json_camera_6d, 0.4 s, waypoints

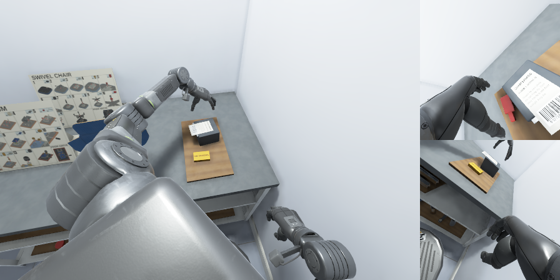R 226 306 555, 1 64 77, -15 -76 63, 36, tips 15 21 124, 21 73 125, 4 73 126, -12 73 122, -27 75 109. L -39 -170 843, -5 52 85, -98 12 -14, 96, tips 15 10 124, 21 -104 124, 3 -104 125, -12 -105 122, -28 -102 103. Base. Head 45 50. Camera 1435, -1 -64 -77
{"right": {"position": [0.226, 0.306, 0.555], "rotation": [-0.989, 0.119, -0.090, -0.149, -0.759, 0.633], "gripper": 0.036, "thumb": [0.015, 0.021, 0.124], "index": [0.021, 0.073, 0.125], "middle": [0.004, 0.073, 0.126], "ring": [-0.012, 0.073, 0.122], "little": [-0.027, 0.075, 0.109]}, "left": {"position": [-0.039, -0.170, 0.843], "rotation": [0.176, 0.846, -0.504, -0.983, 0.123, -0.137], "gripper": 0.096, "thumb": [0.015, 0.010, 0.124], "index": [0.021, -0.104, 0.124], "middle": [0.003, -0.104, 0.125], "ring": [-0.012, -0.105, 0.122], "little": [-0.028, -0.102, 0.103]}, "base": [0.000, 0.000, 0.000], "head": [0.793, 0.867]}

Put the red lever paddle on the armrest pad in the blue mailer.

{"right": {"position": [0.226, 0.306, 0.555], "rotation": [-0.989, 0.119, -0.090, -0.149, -0.759, 0.633], "gripper": 0.037, "thumb": [0.015, 0.021, 0.124], "index": [0.021, 0.073, 0.125], "middle": [0.004, 0.073, 0.126], "ring": [-0.012, 0.073, 0.122], "little": [-0.027, 0.075, 0.109]}, "left": {"position": [-0.040, -0.166, 0.869], "rotation": [0.166, 0.871, -0.461, -0.985, 0.172, -0.030], "gripper": 0.096, "thumb": [0.015, 0.010, 0.123], "index": [0.021, -0.104, 0.124], "middle": [0.004, -0.104, 0.125], "ring": [-0.012, -0.105, 0.122], "little": [-0.027, -0.102, 0.103]}, "base": [0.000, 0.000, 0.000], "head": [0.791, 0.867]}
